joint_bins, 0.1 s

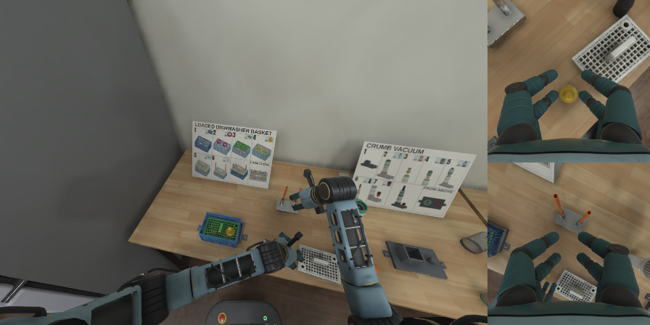R joints 0 8 -3 119 11 -95 84, 461 -219 356, 38 10 -92, 25 -97 0, 26, tips 19 -21 131, 19 21 131, -19 21 131, -19 -21 131. L joints 17 1 -74 83 5 -54 111, 329 -177 232, 32 -47 -82, -83 -56 -1, 33, tips 18 25 131, 19 -24 130, -19 -24 131, -19 24 130. Torso joints 841. Base. Head 0 47. Camera 132 -1 926, 68 0 -73, 0 -100 0

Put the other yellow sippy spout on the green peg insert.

128 128 128 128 128 128 128 60 128 128 128 128 128 128 128 128 128 128 128 128 128 127 128 126 127 129 128 82 128 128 128 128 128 128 128 128 128 128 128 128 128 128 128 128 128 128
